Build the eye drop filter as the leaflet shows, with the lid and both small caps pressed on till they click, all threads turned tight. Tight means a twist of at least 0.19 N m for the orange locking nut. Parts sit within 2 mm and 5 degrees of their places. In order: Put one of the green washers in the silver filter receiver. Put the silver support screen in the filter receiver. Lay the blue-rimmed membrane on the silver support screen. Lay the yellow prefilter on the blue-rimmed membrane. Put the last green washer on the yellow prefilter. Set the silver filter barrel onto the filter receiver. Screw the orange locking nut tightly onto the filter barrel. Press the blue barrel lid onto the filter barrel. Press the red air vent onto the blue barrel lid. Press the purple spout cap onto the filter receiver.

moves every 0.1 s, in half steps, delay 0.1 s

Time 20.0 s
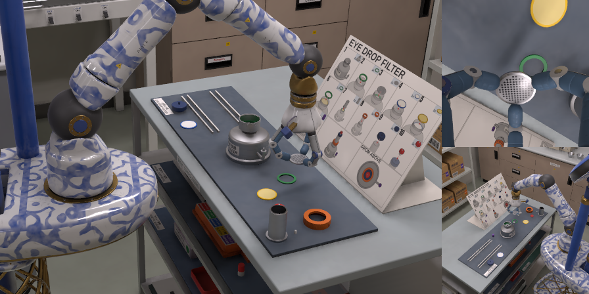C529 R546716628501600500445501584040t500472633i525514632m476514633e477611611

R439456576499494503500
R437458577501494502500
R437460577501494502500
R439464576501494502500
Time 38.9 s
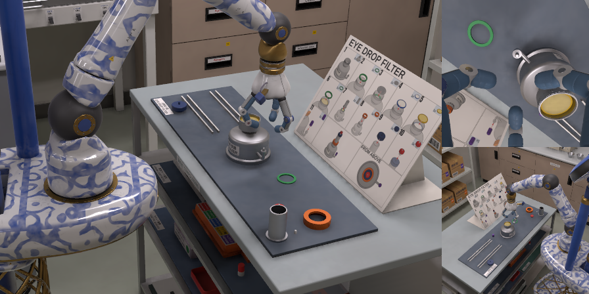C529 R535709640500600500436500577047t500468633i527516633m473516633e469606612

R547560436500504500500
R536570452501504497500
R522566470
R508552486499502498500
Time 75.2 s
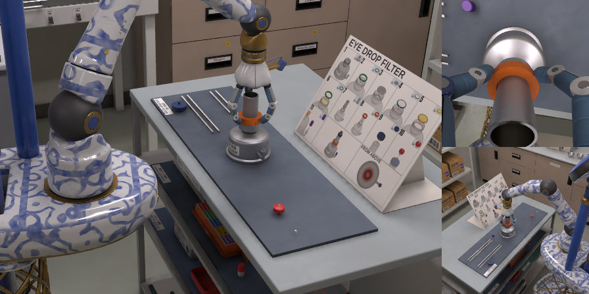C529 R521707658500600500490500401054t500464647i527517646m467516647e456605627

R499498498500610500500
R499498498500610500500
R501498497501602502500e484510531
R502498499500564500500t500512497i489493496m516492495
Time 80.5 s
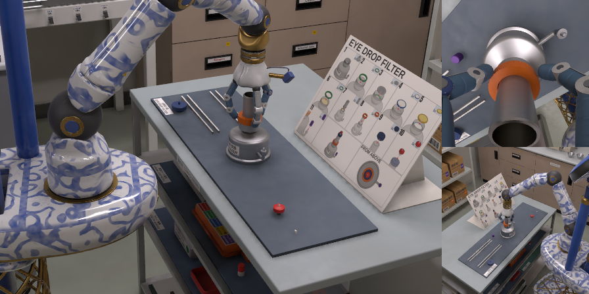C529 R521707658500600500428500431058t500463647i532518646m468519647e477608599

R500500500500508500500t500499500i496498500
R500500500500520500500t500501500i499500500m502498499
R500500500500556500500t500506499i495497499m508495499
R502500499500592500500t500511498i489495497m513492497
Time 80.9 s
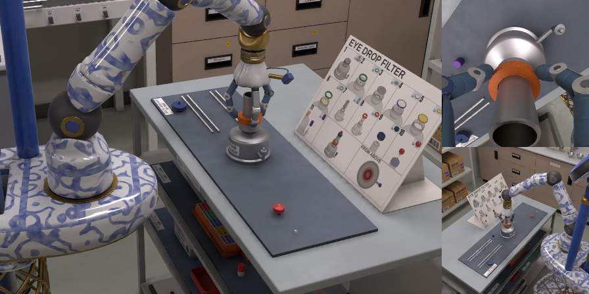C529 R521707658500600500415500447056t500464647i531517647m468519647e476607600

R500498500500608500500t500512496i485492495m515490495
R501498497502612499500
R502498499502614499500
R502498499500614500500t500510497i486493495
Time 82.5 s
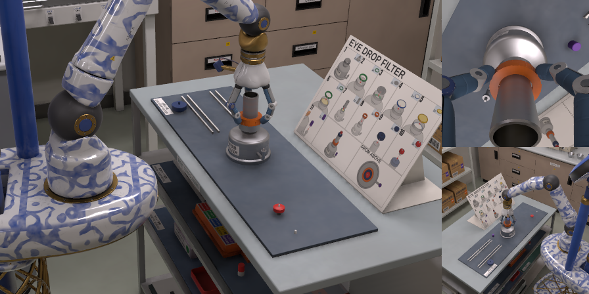C529 R521707658500600501593500537054t500465646i531517646m470519646e463603616

R504498495500614500500
R504498495500614500500
R501498494500614500500
R501498494498614501500
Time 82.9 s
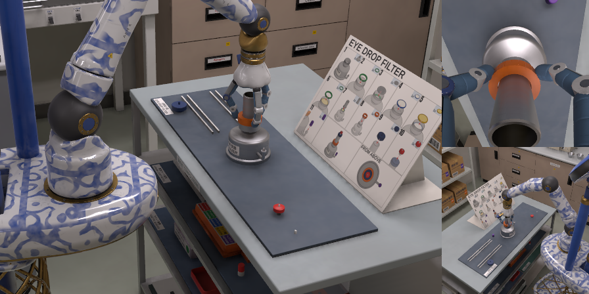C529 R521707658500600500584500446054t500464646i530516646m470517647e461604620

R501498494498612501500
R501498494500612500500
R500498496500614500500i485496495
R500498496500614500500e484506527
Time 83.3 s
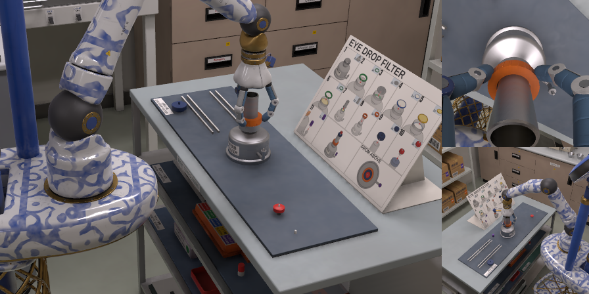C529 R521707658500600500517500401054t500464646i529516646m469517647e458604624

R501498497500612500500
R501498497500612500500
R502498496500614500500
R500500500498610501500i488496496m510486495
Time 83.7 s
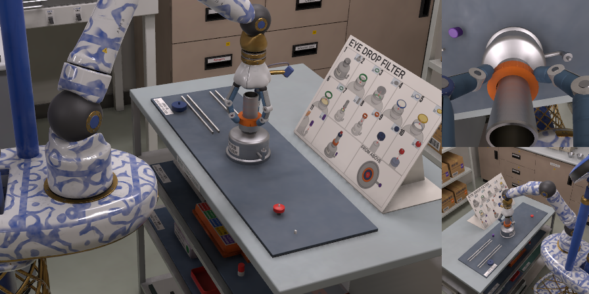C529 R521707658500600500448500415053t500464646i527515645m472523647e455606629

R500500500498588501500t500513497i489498497m509482495
R501500502500562500500i489499497m507478495
R501500502500540500500
R500500500500526500500t500511497i486501497m509479495e494504513
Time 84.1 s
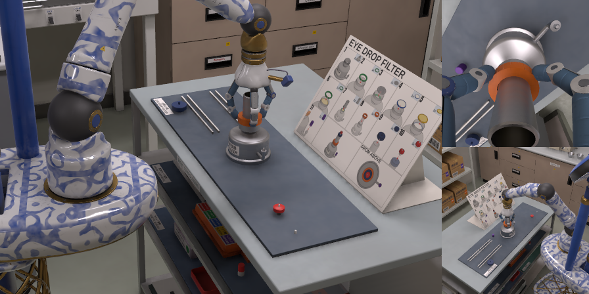C529 R521707658500600500414500449054t500465646i529513645m470523647e453607632

R502500499500514500500
Ri485503497
hold
Ri484503496m514486495
Rt500508498i490498497m511490496
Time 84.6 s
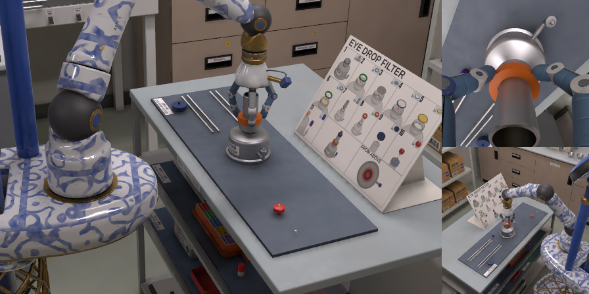C529 R521707658500600500411500454054t500466646i529514646m466518647e453607633

Rt500503499i496500499m504496499
Rt500499500i501500500m499500500e494504509
Rt500499500i501501500m499500500
Rt500498500i501501500m499500500
Rt500498500i502502500m498500500
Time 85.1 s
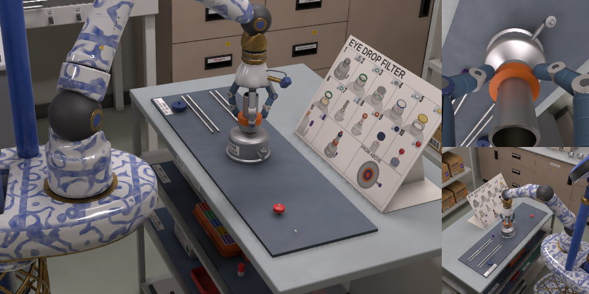C529 R521707658500600500411500455059t500463646i531515646m464519647e452608635

Rt500497500i502502500m497501500
hold
Rt500498500i502502500m501501500
R500498500i502503500m503500499
R500494500e494502506
R500480500500496500500
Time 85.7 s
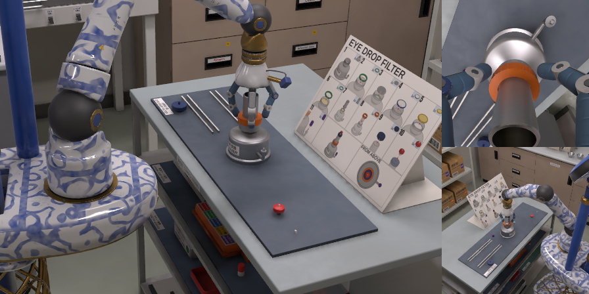C529 R521707658500600500411500455063t500460646i534519646m464520647e452608635

R500462500500490500500m501500500
R499436498500482500500
R496418505500474500500
R483420522500470500500
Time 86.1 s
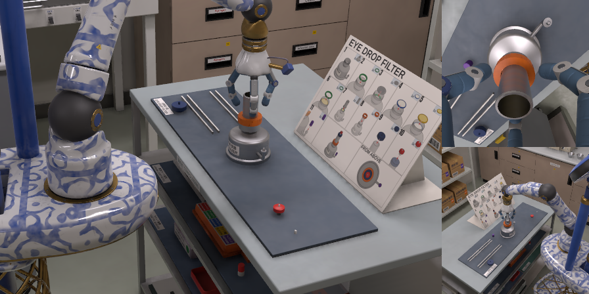C529 R521694658500600500417500444063t500460646i534519646m465520646e449604631

R469436541500468500500i500501501
R452468563501470502500
R442500574501472502500
R443524575500472500500
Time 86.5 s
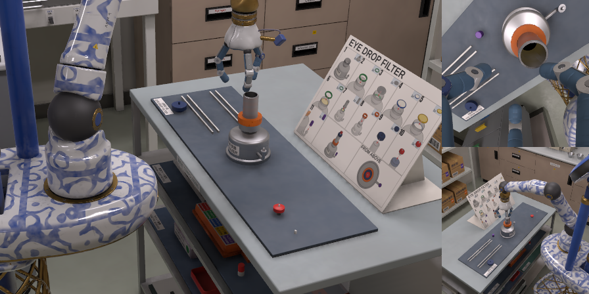C529 R512686670500600500432500427064t500460646i535520647m465520647e444602629

R446538569500470500500
R448548568500470500500
R446552569500470500500
R445554571500472500500
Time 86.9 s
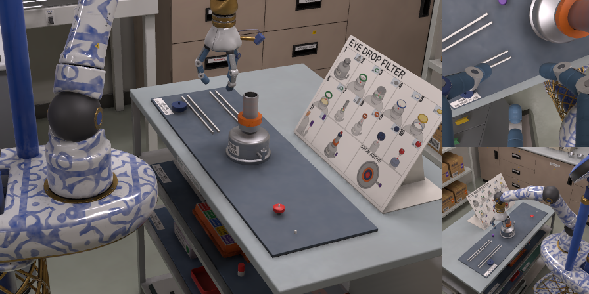C529 R500696685500600499450499414064t500460646i534520647m465520647e441605636

R445552571501472502500
R447554570503470501500
R446554569502470499500
R444554570502472499500
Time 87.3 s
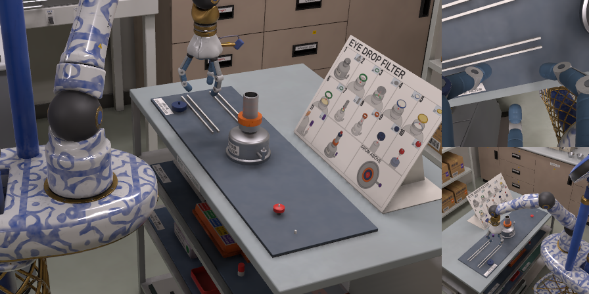C529 R488708700500600499470499405064t500460646i534520647m465520647e439611644

R445552571500472500500
R449550567501474502500
R454546559503476501500
R465534545503480501500
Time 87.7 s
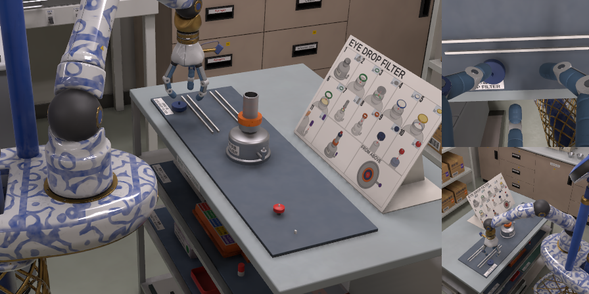C529 R476720716500600499491499400064t500460646i534520647m465520647e437619653

R477522531502488499500
R488510515502494499500
hold
hold
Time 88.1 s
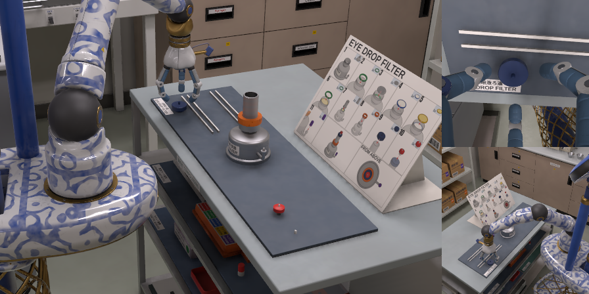C529 R473722719500600500495500400064t500460646i534520647m465520647e436622656

R502500499
R500502500
R499512503
R498524504
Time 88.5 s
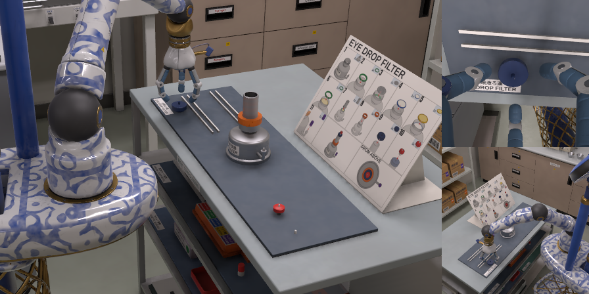C529 R473723719500600500495500400064t500460646i534520647m465520647e437622656

R499528503
R500526500
R500522500
R500520500
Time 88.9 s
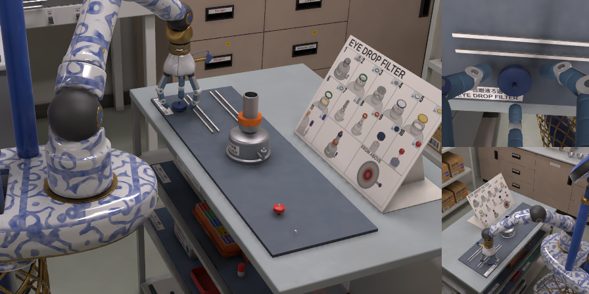C529 R473729719500600500495500400064t500460646i534520647m465520647e437625658

R500512500
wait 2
Rt500502500i497498500m502499500
Rt500505500i495497500m504498500
Rm504498500
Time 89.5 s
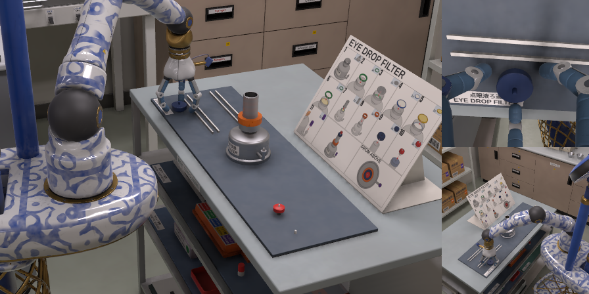C529 R473730719500600500495500400061t500461646i533519647m466519647e437626658

Rt500505500i495497500m504498500
Rt500505500i495497500m504498500
Rt500505500i495497500m504498500
Rt500505500i495497500m504498500
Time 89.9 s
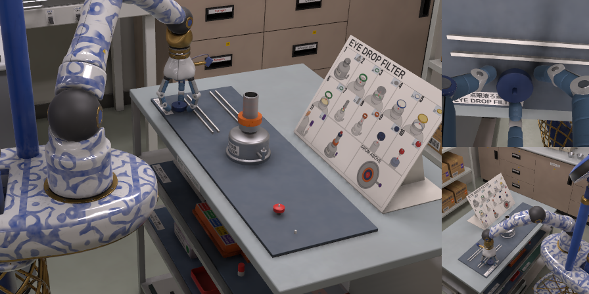C529 R473730719500600500495500400048t500468646i527516647m471517646e437626658

Rt500504500i495497500m504498500
Rt500504500i495497500m504498500
Rt500501500i498499499m501499500
Rt500512495i484491492m515491493
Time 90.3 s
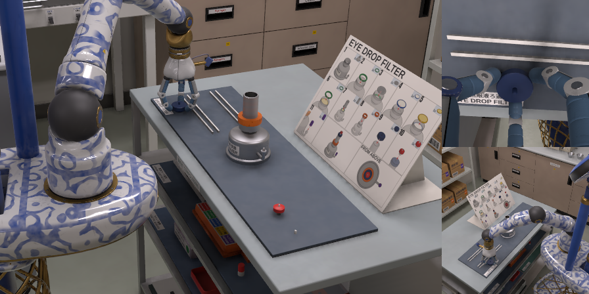C529 R473730719500600500495500400041t500472647i523513647m474515647e437626658

Rt500523489i471483482m529483484
R500496500t500531483i463479473m538479474
R500484500i465479474m537479475
R502468499t500529484
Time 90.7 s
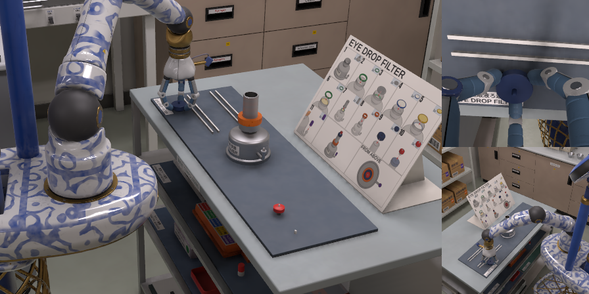C529 R473729719500600500495500400036t500474645i521512646m476515646e437625658

R506450491
R515438479m536478475
R532436457498500501500
R547442436
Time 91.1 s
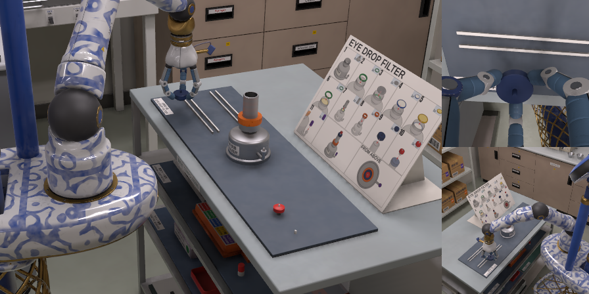C529 R477717715500600500495500400036t500475645i521512646m476515646e438618652

R555446426
R557446425
R557446425
R557446425
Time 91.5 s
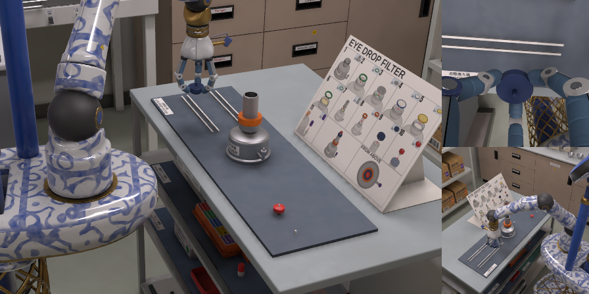C529 R489705699500600500495500400036t500475645i521512646m476515646e441609641

R557448425498498501500
R558448426
R558448426
R557448425
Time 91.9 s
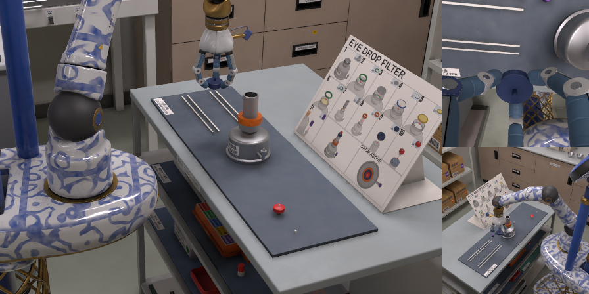C529 R502694683499600500496500400036t500475645i521512646m476515646e444603632

R559450424
R559454424
R558460426
R554466431
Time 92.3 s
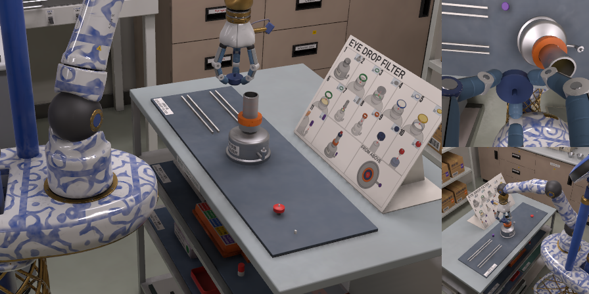C529 R514684667499600500496500400036t500475645i521512646m476515646e448601624

R540478447
R527486467
R514494484
R506498494
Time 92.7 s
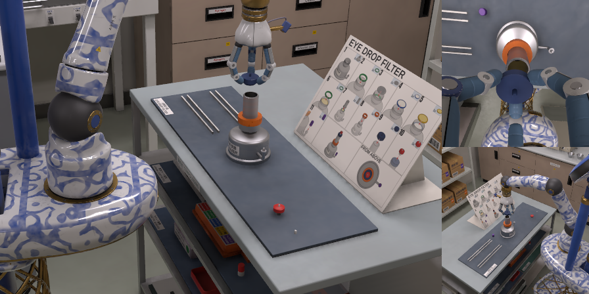C529 R521681659499600500496500400036t500475645i521512646m476515646e450600622

hold
hold
hold
R500512500e498502508
R500526500e499504510
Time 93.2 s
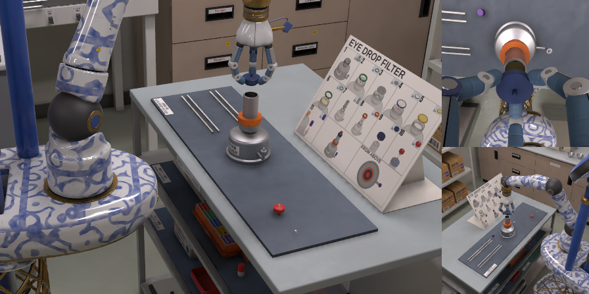C529 R521682658499600500496500400036t500475645i521512646m476515646e450600623

R500528500e501504509
R502522499
R502520499
R500520500
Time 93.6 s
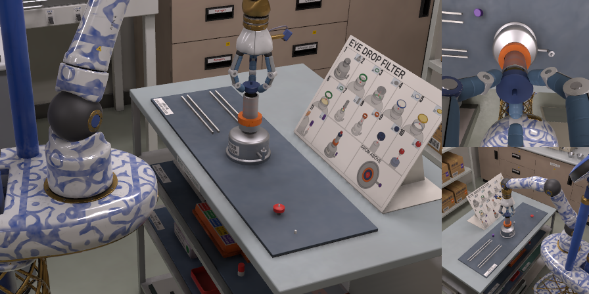C529 R521688658499600499496499400036t500475645i521512646m476515646e451601624

R500518500
R500514500
R500508500
hold
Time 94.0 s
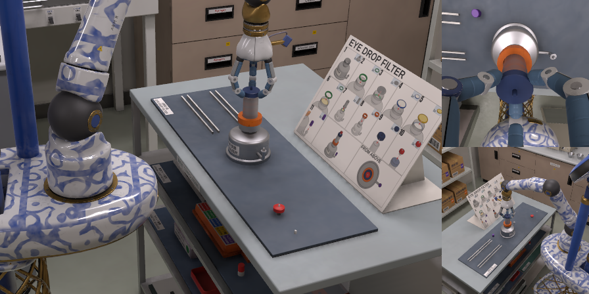C529 R521690658499600500496500400036t500475645i521513646m476515646e451602625

hold
R500512500
R500520500
R500526500
R500528500
R500530500
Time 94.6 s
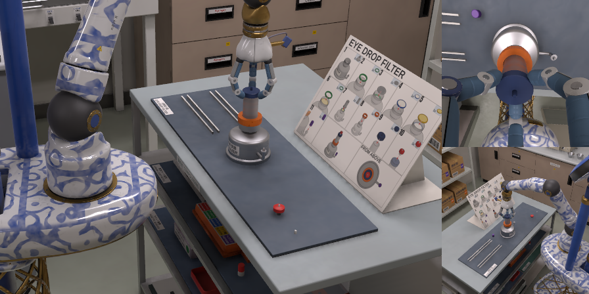C529 R521690659500600500496500400036t500475645i521512645m476515645e452602625

hold
R498522501m536479477
R498514501
R500508500
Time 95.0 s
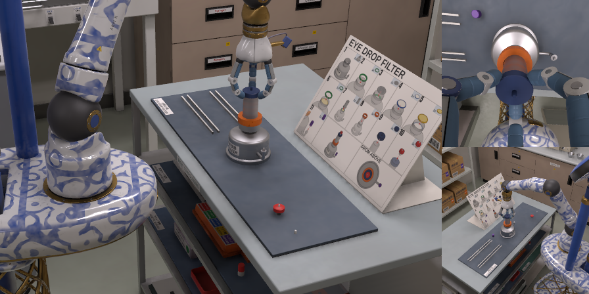C529 R521690658500600500496500400036t500474645i521512645m476514645e452602625

R500502500
R500498500
R500494500
hold
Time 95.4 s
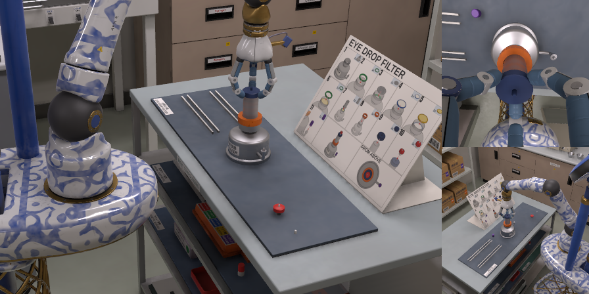C529 R521690659499600500496500400036t500474645i521512645m476515645e452602625

R499494498
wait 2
R498496501t500522490i472484483m529483484
Rt500508497i490494496m511494496
Rt500499500i500500501m500500501
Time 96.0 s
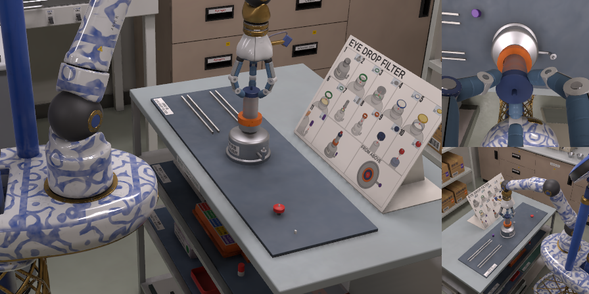C529 R521689659499600500496499400037t500474645i521512646m475515646e451602625

Rt500499500i501500500m499500500
Rt500499499i501501499m499501499
Rt500499500i501501499m499501499
Rt500498499i501501499m499501499
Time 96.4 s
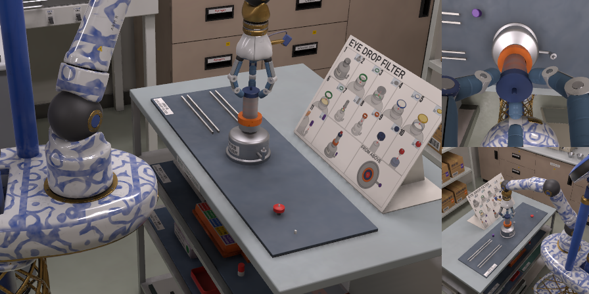C529 R521689659499600500496499400042t500471645i523514646m473516646e451602625

Rt500498500
Rt500499500m500499500
R500498500i504502501m500500501
R500494500t500499501m499500501
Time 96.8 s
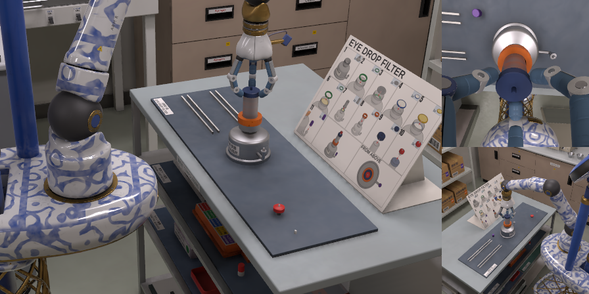C529 R521689659499600500496499400045t500469645i525515646m472516646e451602625

R501480497t500498502i504502501
R502464492t500498501
R507458465502500499500
R512466436t500499500
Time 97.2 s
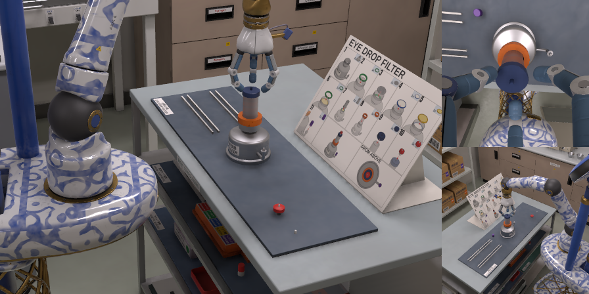C529 R522683656500600500496500400049t500467646i528516646m472516646e450600622

R517496414
R520528407
R520550410
R518560411
